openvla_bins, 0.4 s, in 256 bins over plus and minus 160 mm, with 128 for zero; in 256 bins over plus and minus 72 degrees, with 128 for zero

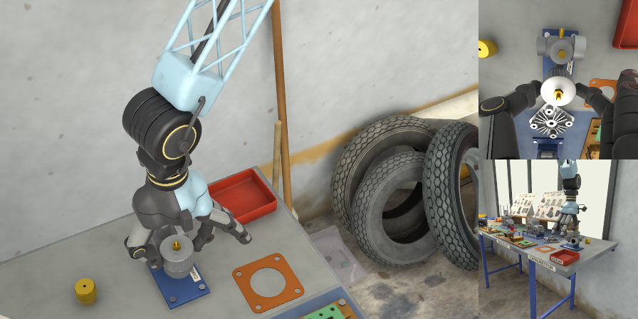R -101 146 1177, 1 69 72, 89 -34 31, 48, tips 0 -37 175, 30 104 173, 0 34 177, -30 108 169. Camera 1045, -1 -69 -72

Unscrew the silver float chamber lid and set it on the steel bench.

128 128 128 127 81 79 57 128 112 134 128 125 131 128 152 138 128 128 128
